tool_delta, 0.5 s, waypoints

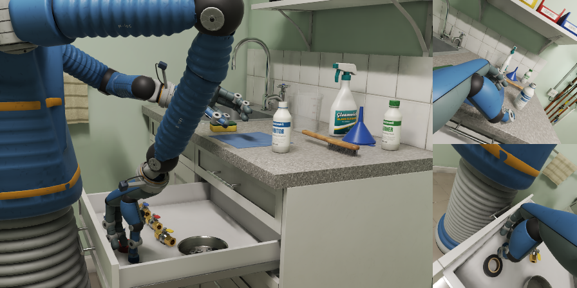R -246 564 1227, 0 100 0, -68 0 73, 41, tips 26 41 198, 42 107 200, 11 109 200, -18 65 106. L 61 239 1499, 73 46 -50, -62 14 -77, 89, tips 26 -17 198, 42 -132 200, 11 -132 199, -18 -65 106. Camera 631, 0 21 98, 100 -2 0

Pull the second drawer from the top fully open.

R501504492499501499501t500499500i500502500m500499500r500500500 L550456534497511484499t500499500i500500500m500500500r500500500
